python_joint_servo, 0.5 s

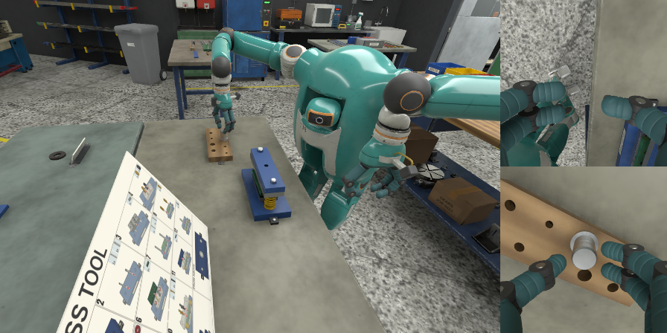R joints 75 91 -64 131 94 -81 -35, 342 -297 85, -1 -1 -100, -7 100 -1, 32, tips 0 -25 145, 12 24 146, -12 24 146. L joints 95 100 -72 126 -72 87 22, 348 330 176, 0 0 -100, 89 -45 0, 30, tips 0 24 130, 12 -23 131, -12 -23 131. Torso joints 470. Base. Camera 834 517 553, -51 -65 -57, -80 60 3
right.servo_j([1.308, 1.586, -1.115, 2.292, 1.642, -1.420, -0.617])
right.gripper.move(0.032)
right.move_thumb(0.000, -0.025, 0.145)
right.move_index(0.012, 0.024, 0.146)
right.move_middle(-0.012, 0.024, 0.146)
left.servo_j([1.651, 1.743, -1.255, 2.204, -1.256, 1.525, 0.377])
left.gripper.move(0.030)
left.move_thumb(0.000, 0.024, 0.130)
left.move_index(0.012, -0.023, 0.131)
left.move_middle(-0.012, -0.023, 0.131)
torso.move(0.470)
base.move(0.000, 0.000, 0.000)

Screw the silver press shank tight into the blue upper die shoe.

right.servo_j([1.278, 1.577, -1.128, 2.289, 1.610, -1.389, -0.618])
right.gripper.move(0.003)
right.move_thumb(0.000, -0.008, 0.141)
right.move_index(0.012, 0.011, 0.144)
right.move_middle(-0.012, 0.012, 0.144)
left.move_middle(-0.012, -0.024, 0.131)
